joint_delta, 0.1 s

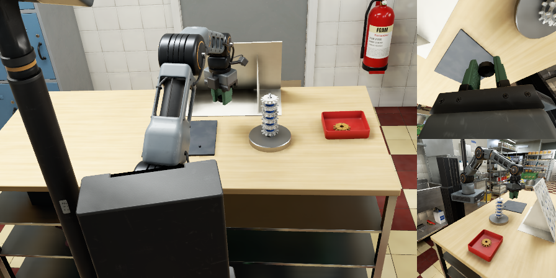R joints 21 41 75 0 64 -156, 576 -201 980, 0 -1 -100, -71 -70 0, 29. Torso joints 509. Base. Camera -736 -67 1747, 82 -5 -57, -11 -99 -8

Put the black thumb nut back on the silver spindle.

R536472474498558481490 B500500500
